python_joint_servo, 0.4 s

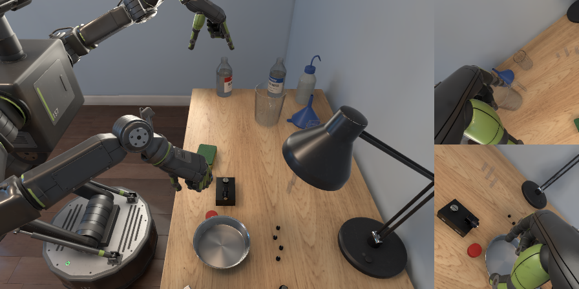R joints 102 62 -92 103 -103 66 -144, 535 -285 173, 0 0 -100, 99 15 0, 35, tips 15 13 124, 15 81 125, 6 44 75, -10 40 66, -21 39 60. L joints 113 15 -71 67 71 -98 48, 576 63 380, 0 0 -100, -100 0 0, 72, tips 15 12 123, 16 -105 124, 6 -44 75, -10 -40 66, -22 -39 60. Torso joints 299. Camera 614 -733 728, -2 73 -68, 100 2 -1
right.servo_j([1.779, 1.087, -1.604, 1.803, -1.806, 1.159, -2.515])
right.gripper.move(0.035)
right.move_thumb(0.015, 0.013, 0.124)
right.move_index(0.015, 0.081, 0.125)
right.move_middle(0.006, 0.044, 0.075)
right.move_ring(-0.010, 0.040, 0.066)
right.move_little(-0.021, 0.039, 0.060)
left.servo_j([1.965, 0.263, -1.233, 1.171, 1.238, -1.717, 0.842])
left.gripper.move(0.072)
left.move_thumb(0.015, 0.012, 0.123)
left.move_index(0.016, -0.105, 0.124)
left.move_middle(0.006, -0.044, 0.075)
left.move_ring(-0.010, -0.040, 0.066)
left.move_little(-0.022, -0.039, 0.060)
torso.move(0.299)

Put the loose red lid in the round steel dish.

right.servo_j([1.658, 0.998, -1.679, 1.659, -1.861, 0.956, -2.580])
right.gripper.move(0.037)
right.move_thumb(0.015, 0.012, 0.124)
right.move_index(0.015, 0.083, 0.125)
left.servo_j([1.970, 0.260, -1.232, 1.164, 1.240, -1.720, 0.838])
left.move_index(0.016, -0.106, 0.124)
left.move_middle(0.007, -0.043, 0.075)
left.move_little(-0.021, -0.039, 0.060)
torso.move(0.297)
